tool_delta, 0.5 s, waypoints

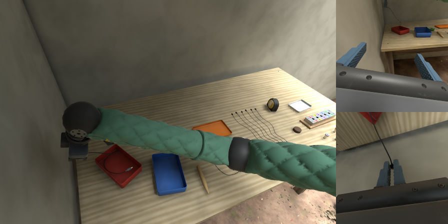R -279 534 372, -38 91 15, 23 25 -94, 9. L -30 620 -149, -36 7 93, 90 30 32, 110. Camera 778, 3 68 74, 100 -4 0

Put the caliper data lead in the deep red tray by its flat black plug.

R549472604501503522491 L500500500500500500500
